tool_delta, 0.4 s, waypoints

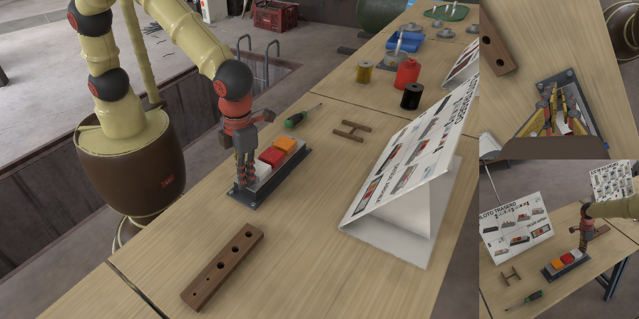R -35 564 582, 1 100 -1, -48 1 88, 8. Base. Camera 628, -5 65 76, 100 8 0

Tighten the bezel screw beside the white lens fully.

R499503501500500553493 B500500500
